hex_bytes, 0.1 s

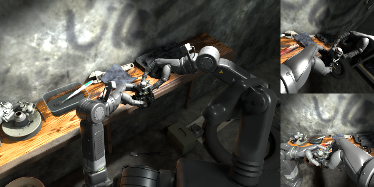R 48 649 710, -64 65 -40, -52 2 85, 22, tips 14 22 124, 14 72 125, 6 45 63, -10 42 56, -22 42 51. L 29 707 696, 89 43 15, 18 -3 -98, 39, tips 14 -22 124, 23 -77 125, 6 -74 125, -10 -43 56, -22 -42 51. Camera 1453, 2 70 71, 100 -3 0

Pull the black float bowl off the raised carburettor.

81E7FE7E7800800800EE2800800800800800800800800800800800800800800800800800800800800800C0E7ED800800800800800800800800800800800800800800
